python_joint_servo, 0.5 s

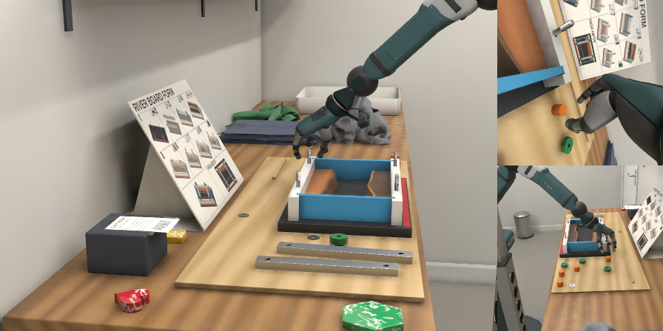R joints 103 33 100 3 -40, -93 -619 73, -43 -13 -89, 31 -95 -1, 25, tips 15 19 124, 16 75 125, 6 44 74. Torso joints 595. Base. Camera 1685 -432 462, -96 -19 -23, -19 98 -1
arm.servo_j([1.797, 0.576, 1.747, 0.050, -0.697])
arm.gripper.move(0.025)
arm.move_thumb(0.015, 0.019, 0.124)
arm.move_index(0.016, 0.075, 0.125)
arm.move_middle(0.006, 0.044, 0.074)
torso.move(0.595)
base.move(0.000, 0.000, 0.000)

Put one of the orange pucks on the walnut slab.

arm.servo_j([1.797, 0.601, 1.762, 0.001, -0.701])
arm.move_index(0.015, 0.075, 0.125)
arm.move_middle(0.006, 0.044, 0.075)
